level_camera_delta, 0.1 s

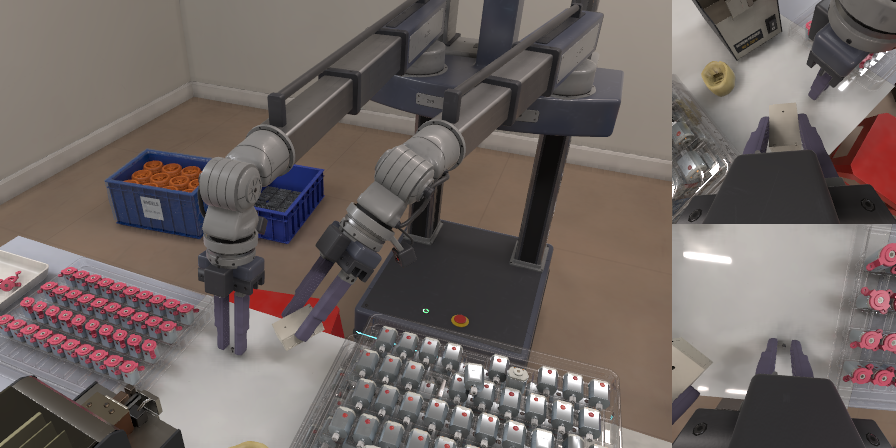R -152 590 588, -7 98 -17, -92 0 39, 17. L -54 530 567, -58 73 -35, -45 6 89, 35. Camera 1359, 0 55 83, 100 1 0

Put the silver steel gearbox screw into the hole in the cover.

R499503500506500497500 L500500500500500500465
